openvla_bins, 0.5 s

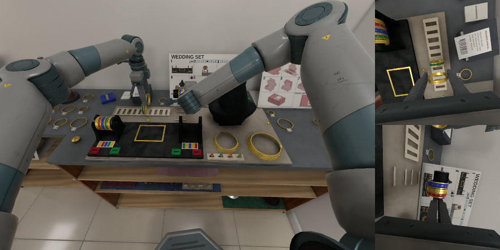R 15 -159 712, 2 -31 95, 1 -95 -31, 4. L -221 -141 746, 0 69 72, 2 -72 69, 62. Base. Head -6 46. Camera 552, 0 -69 -72

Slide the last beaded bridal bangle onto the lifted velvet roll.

128 128 128 128 128 128 1 201 119 117 128 128 128 113 128 128 128 128 128
